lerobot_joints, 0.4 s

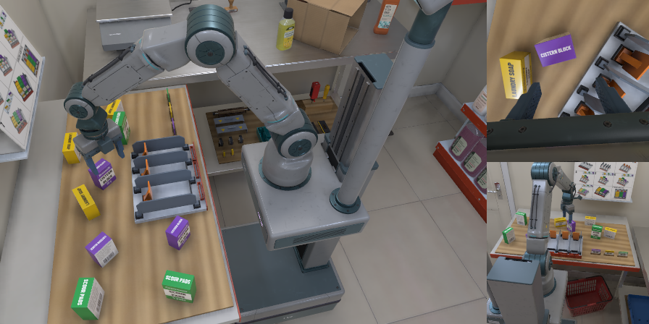R joints -2 30 -13 98 8 54 41, 575 -72 132, -1 0 -100, -83 -56 0, 76. Torso joints 531. Base. Camera 379 640 918, -18 -62 -77, -97 23 4
{"j1.pos": -1.8, "j2.pos": 29.7, "j3.pos": -13.1, "j4.pos": 97.7, "j5.pos": 8.0, "j6.pos": 53.7, "j7.pos": 41.4, "grip.pos": 69, "t1.pos": 531.5, "forward.pos": 0.0, "left.pos": 0.0, "turn_left.pos": 0.0}

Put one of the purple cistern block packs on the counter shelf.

{"j1.pos": 3.0, "j2.pos": 35.5, "j3.pos": -10.6, "j4.pos": 89.7, "j5.pos": 7.3, "j6.pos": 55.8, "j7.pos": 29.8, "grip.pos": 69, "t1.pos": 531.5, "forward.pos": 0.0, "left.pos": 0.0, "turn_left.pos": 0.0}
